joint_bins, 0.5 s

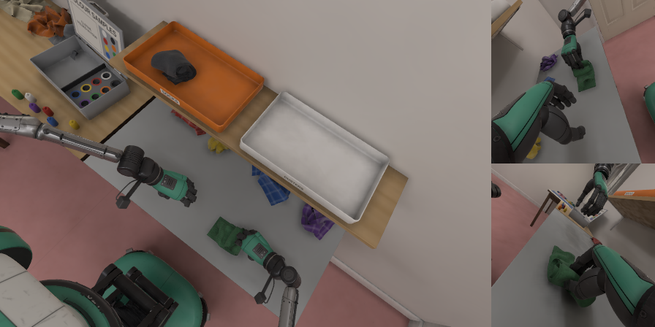R joints 32 57 -38 91 121 -60 -84, 462 -187 29, 6 40 -91, 12 91 41, 7, tips 16 32 125, 21 56 127, 4 53 126, -13 49 121, -27 49 109. L joints -54 133 52 119 107 -30 -12, 433 56 142, -1 0 -100, -34 94 0, 49, tips 15 -15 124, 21 -79 126, 4 -79 126, -13 -80 122, -27 -82 109. Torso joints 224. Base. Camera 322 -179 978, 38 15 -91, 58 -81 11

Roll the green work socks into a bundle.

128 127 128 126 128 128 127 1 128 128 128 128 128 128 128 128 128 128 128 128 128 128 128 128 128 128 128 128 128 128 132 128 128 128 128 128 128 128 128 128 128 128 128 128 128 128 128 128 128 128
